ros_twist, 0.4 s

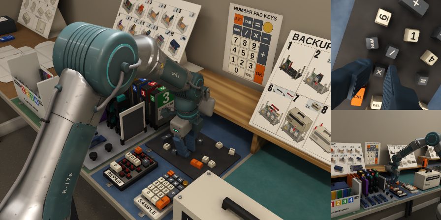R 611 200 31, 12 2 -99, 97 21 13, 21. Base. Camera 73 -344 699, 52 64 -57, 78 -63 0

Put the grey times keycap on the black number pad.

twist: {linear: {x: -0.005, y: -0.002, z: -0.028}, angular: {x: 0.00, y: 0.00, z: 0.00}}
gripper: {position: 0.021}
cmd_vel: {linear: {x: 0.000, y: 0.000}, angular: {z: 0.000}}
